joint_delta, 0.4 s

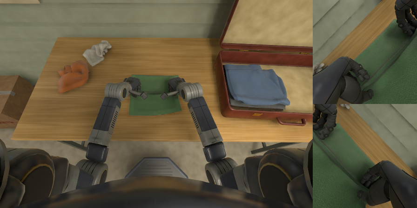R joints 0 8 -15 86 2 -52 0, 512 -86 819, 8 3 -100, 96 26 8, 16, tips 15 31 125, 22 62 126, 5 62 127, -12 57 122, -28 58 109. L joints -1 7 -10 87 5 -52 -5, 514 107 819, 8 -3 -100, -96 25 -9, 25, tips 15 -24 125, 22 -62 127, 4 -67 125, -13 -57 122, -28 -59 110. Torso joints 656. Base. Head 0 63. Camera 94 0 1497, 45 0 -89, 0 -100 0

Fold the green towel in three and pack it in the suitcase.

R499496500495491509505484t500507499i499490499m500495499r500494499l500494500 L500498501495498501500475t503468489i499518492m500509497r500499499l500499500
